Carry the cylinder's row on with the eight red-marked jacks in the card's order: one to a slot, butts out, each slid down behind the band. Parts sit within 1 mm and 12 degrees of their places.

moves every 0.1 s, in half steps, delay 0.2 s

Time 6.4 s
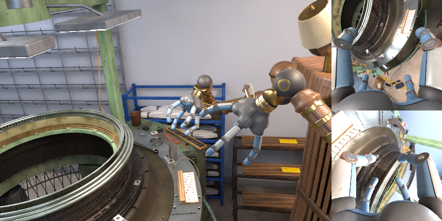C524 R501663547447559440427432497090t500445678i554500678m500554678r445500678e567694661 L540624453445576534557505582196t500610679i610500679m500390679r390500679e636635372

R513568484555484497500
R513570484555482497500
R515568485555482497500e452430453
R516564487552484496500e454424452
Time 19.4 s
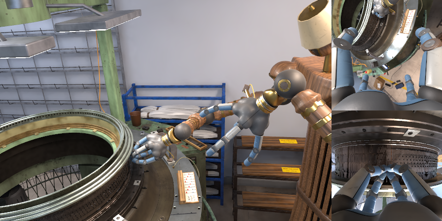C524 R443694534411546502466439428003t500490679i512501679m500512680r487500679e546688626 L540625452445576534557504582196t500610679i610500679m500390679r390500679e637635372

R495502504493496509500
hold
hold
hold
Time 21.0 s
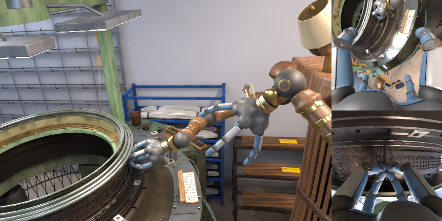C524 R438698534406535500475434429013t500483678i516501678m500516678r484501678e548692628 L540625452445576534557504582196t500610679i610500679m500390679r390500679e637635372

Rr498500501
R506498504t500501501i499499500m500500501r499500501
R519498503499498498500
R527500502498498496500t500501500m500499500
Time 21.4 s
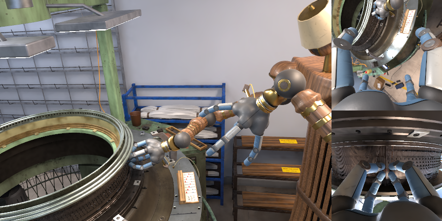C524 R438698535406535500476434429021t500479678i521501679m500520679r480500679e548692628 L540624453445576534557504582196t500610679i610500679m500390679r390500679e637635372

R520498502
hold
hold
hold
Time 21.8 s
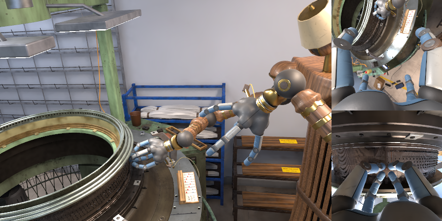C524 R442698535407536499475434429020t500481679i520500679m500520679r480500679e549694629 L540624453445576534557504582196t500610679i610500679m500390679r390500679e637635372

hold
hold
R502498506
hold
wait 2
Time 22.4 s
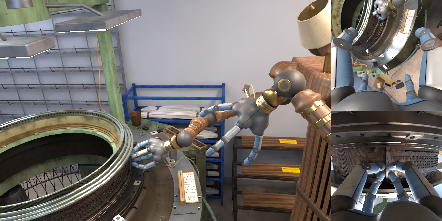C524 R442698535407536499475434429020t500481679i520500679m500520679r480500679e549694629 L540625453445576534557504582196t500610679i610500679m500390679r390500679e637635372

R527498502
R551498503502498499500e507506512
R552498515505488496500e512496540
R545496529509476490500
R539496536512470486500
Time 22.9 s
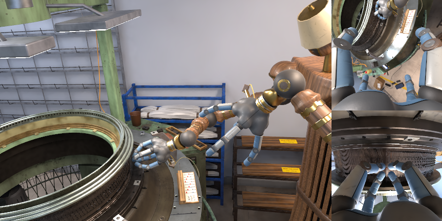C524 R447698535407537499475435428020t500481679i520500679m500520679r480500679e551695631 L540625452445576534557504582196t500610679i610500679m500390679r390500679e637635372

R539498536512466486500
R538498534510466487500
R537498532510468487500
R536500530512468486500e524454568
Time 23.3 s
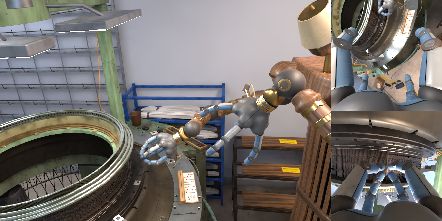C524 R456698540412545483486442419020t500481679i520500679m500520679r480500679e556691647 L540624453445576534557504582196t500610679i610500679m500390679r390500679e636635372

R537500532512466488500e523444566
R537500532512466486500e525448561
R537500532512466486500e525446555
R537500532512466486500e522440549
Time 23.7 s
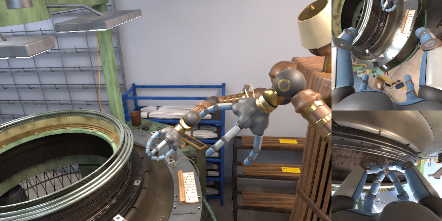C524 R464699546422554468502450413020t500481679i520500679m500520679r480500679e562683662 L540625453445576534557504582196t500610679i610500679m500390679r390500679e636636372

R537502532512468486500e520440544
R535504531512468486500e520446539
R534504529512466486500e517448532
R534504529512466486500e511450521
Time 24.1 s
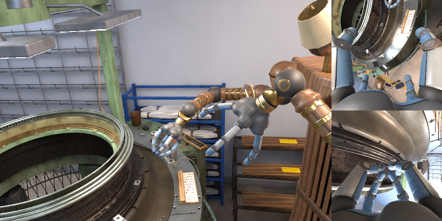C524 R473700553437564456519457411020t500481679i520500679m500520679r480500679e568671674 L540624453445576534557505582196t500610679i610500679m500390679r390500679e636636372

R534504529510468487500e512460519
R534506529510468487500
R535506527512468486500
R535508527512468486500
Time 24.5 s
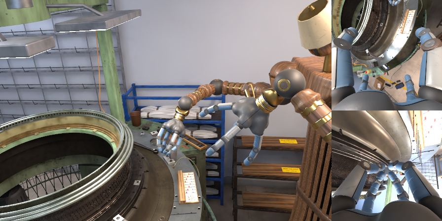C524 R481702558455573449537462415020t500481679i520500679m500520679r480500679e572661680 L540624453445576534557504582196t500610679i610500679m500390679r390500679e636635372

R533508527512466486500
R532510526512466486500
R534510525512468488500e487490490
R533510523512470488500e484488487
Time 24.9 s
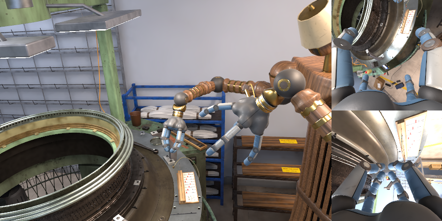C524 R489704564476581447553465423020t500481679i520500679m500520679r480500679e573658682 L540624453445576534557505582196t500610679i610500679m500390679r390500679e636635372

R531510522510472487500e484488487
R525508518509476490500
R519506514508482492500
R511502506505490496500
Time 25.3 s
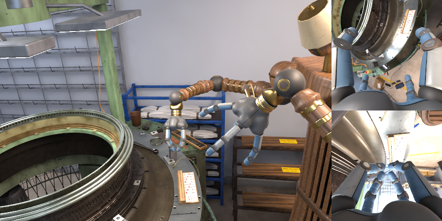C524 R496707570495587450567466434020t500481679i520500679m500520679r480500679e571656681 L540624453445576534557505582196t500610679i610500679m500390679r390500679e636635372

R505500502
hold
hold
hold
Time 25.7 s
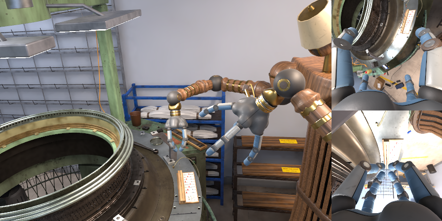C524 R499708571502588453571466439020t500481679i520500679m500520679r480500679e570655679 L540624453445576534557505582196t500610679i610500679m500390679r390500679e636635372

hold
R504498498
hold
R502498499
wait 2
R503514497
R502532490
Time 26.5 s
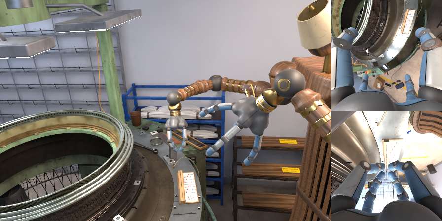C524 R498708571502588453571466439020t500481679i520500679m500520679r480500679e570655679 L540624453445576534557505582196t500610679i610500679m500390679r390500679e636636372

R504546488e494526492
R504554490e494528490
R504552494e497528493
R504540498t500502500i497500500m500497500r504500500e497524493
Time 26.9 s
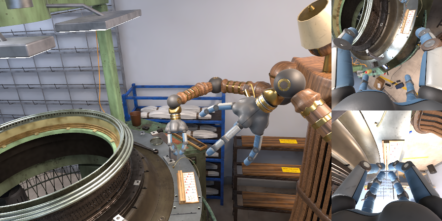C524 R498715569502588453571466439020t500481679i520500679m500520679r480500679e569658678 L540624453445576534557505582196t500610679i610500679m500390679r390500679e636635372

R503526501t500505500i495500500m500495500r506500500e498518494
R503514501i495500500m500495500e498512496
Rt500505500i494500500m500494500r507500499e496504495
Rt500505500i494500499m500494499r506500499
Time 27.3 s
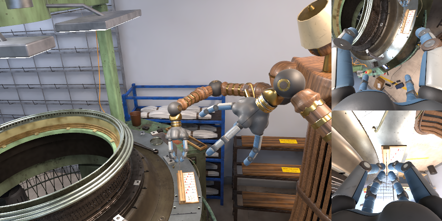C524 R499724568502588453571466439016t500482679i518500679m500518679r482500680e569663678 L540624453445576534557505582196t500610679i610500679m500390679r390500679e636635372

Rt500505500i494500499m500494499r506500499
Rt500505500i494500499m500499499r501500499
R503500501t500506499i494500499r500500499
Rt500503498i497500498m500496498r504500498
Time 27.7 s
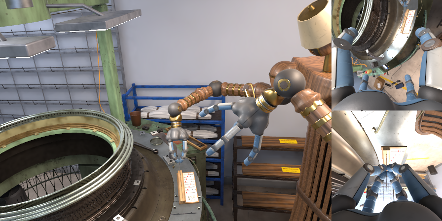C524 R499725568502588453571466439006t500488679i512500679m500513680r487500680e569664678 L540624453445576534557505582196t500610679i610500679m500390679r390500679e636635372

Rt500504497i494499496m500492497r508500497
hold
R502494499m500492497
R502486499i494500497
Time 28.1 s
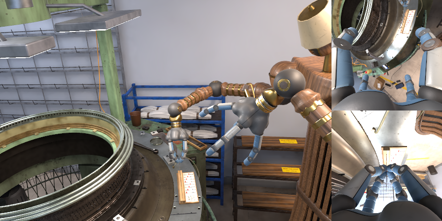C524 R499725568502588453571466439004t500489679i512501680m500513680r488500679e569664678 L540624453445576534557505582196t500610679i610500679m500390679r390500679e636635372

R503472501
R503456501
R503450501e492474497
R504454500e492472497
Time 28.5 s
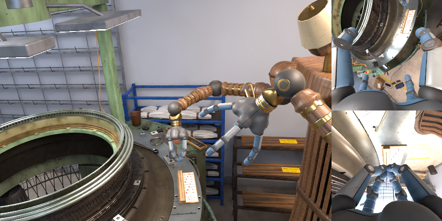C524 R499722568502588453571466439003t500489679i512500680m500512680r488500680e569663678 L540624453445576534557505582196t500610679i610500679m500390679r390500679e636635372

R504462498496506502500e502484504
R504472498493516503500
R504478498490524506500
R502478495489530509500
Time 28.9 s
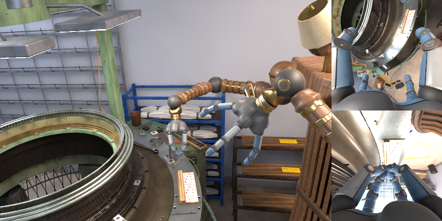C524 R499712568501588452570466437003t500489679i512500680m501512680r488500680e569657679 L540624453445576534557505582196t500610679i610500679m500390679r390500679e636635372

R498478490487532510500e523504519
R493480483487532510500
R492482480489532509500
R488484477489532509500
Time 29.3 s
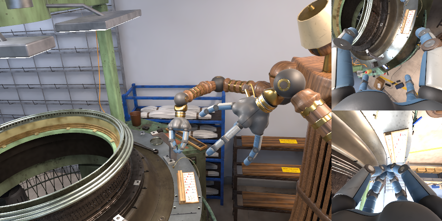C524 R498708567485583447557464427003t500489679i512500680m501512680r488500680e575658684 L540624453445576534557505582196t500610679i610500679m500390679r390500679e636635372

R486486471489532509500i495501497m499494497
R485488469489532509500e491502493
R484490467489532511500e483506485
R484490466491532510500
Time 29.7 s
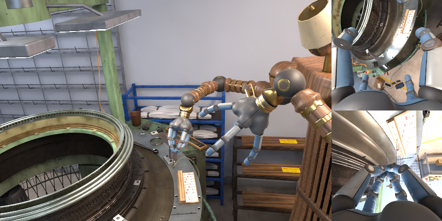C524 R494704561466577446540460418003t500489679i512500680m500512680r488500680e577659685 L540624453445576534557504582196t500610679i610500679m500390679r390500679e636635372

R481490465491534510500m499494496r506501497
R478492463493534509500
R478496463492534508500t500503498
R478496463492534508500
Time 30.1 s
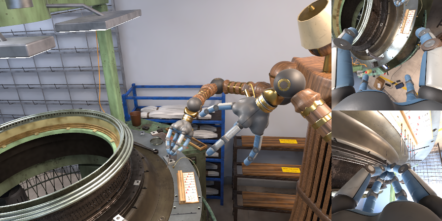C524 R489702554448571452522457413003t500489679i512500679m500512680r488500680e572662681 L540624453445576534557505582196t500610679i610500679m500390679r390500679e636635372

R480496463494536507500i495500497m499494497
R481498465494536507500
R482500466494536507500e452524431
R483502468494536507500
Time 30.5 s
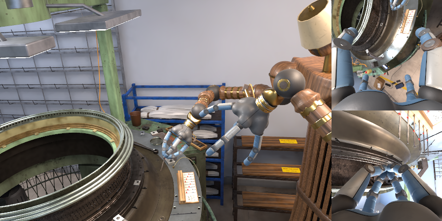C524 R483701546434565463501452412004t500489679i511500679m500512679r488500680e563670669 L540624453445576534557505582196t500610679i610500679m500390679r390500679e636635372

R486502471496534506500
R487502475495534504500
R492502480494536502500
R494504485494534502500
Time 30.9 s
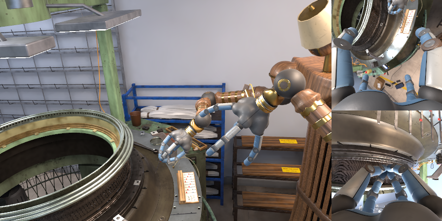C524 R478701539423561479481448417004t500489679i512500679m500512679r488500680e554675654 L540625453445576534557505582196t500610679i610500679m500390679r390500679e636635372

R498502490494528502500e476508441
R500502496496522502500t500503498
R502500499499516503500
Rr505501497
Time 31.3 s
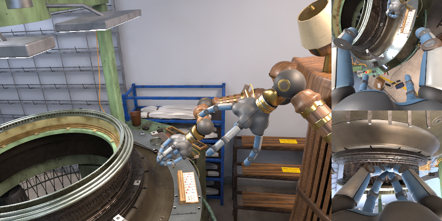C524 R476702535420559496462444427004t500489679i512500679m500512679r488500680e547678640 L540625452445576534557504582196t500610679i610500679m500390679r390500679e636635372

R502500504
hold
hold
hold
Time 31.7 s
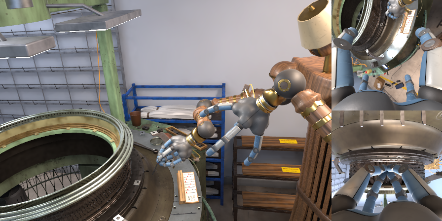C524 R476702535419558501458443430004t500489679i512500679m500512679r488500680e546678636 L540624453445576534557504582196t500610679i610500679m500390679r390500679e636635372

hold
R482486503
R456474503
R434468503e488472488
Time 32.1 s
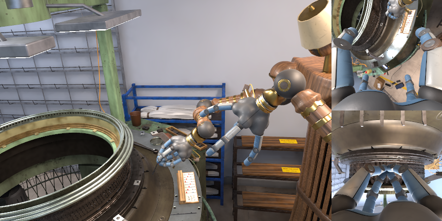C524 R475702535419558501458443429004t500489679i512500679m500512679r488500679e546678636 L540625453445576534557504582196t500610679i610500679m500390679r390500679e636635372

R422468504e486470482
R421470507501500502500e486470482
R429476506501500502500
R446480505
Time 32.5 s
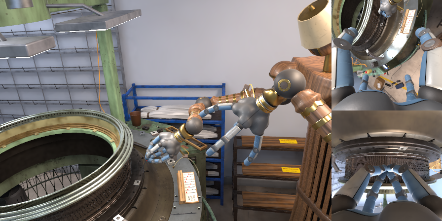C524 R460696535419559502457443430004t500489679i512500679m500512679r488500679e543673634 L540625453445576534557504582196t500610679i610500679m500390679r390500679e636635372

R461490505
R474496504497498503500
R483498505495498504500m498494497
R489500505494498507500
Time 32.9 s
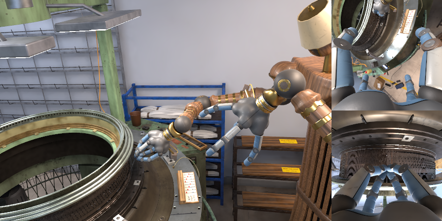C524 R448693535419558502458443429004t500489679i512500679m500512679r488500679e542669631 L540625453445576534557504582196t500610679i610500679m500390679r390500679e636635372

R493498503495496509500
R497498503499498509500i496501498
R497496503503502512500
R498498501505504511500e495496489
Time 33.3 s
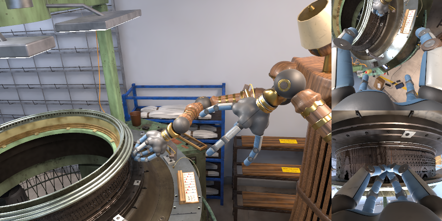C524 R445693535416554499462439430004t500489679i511500679m500512679r488500679e542672632 L540624453445576534557504582196t500610679i610500679m500390679r390500679e637635372

R498498501506504510500
R497496503507502512500
R497500503507502512500
R495500504500500511500
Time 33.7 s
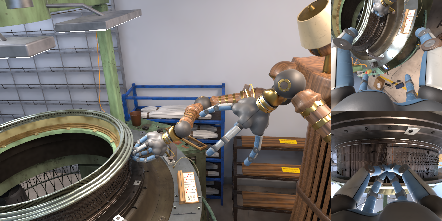C524 R444692535412547503465439429004t500489679i512501679m500512679r488500679e542671631 L540625452445576534557504582196t500610679i610500679m500390679r390500679e637635372

R493502505495498509500r505502497
R496500506495498504500t500503498m498495497
hold
hold
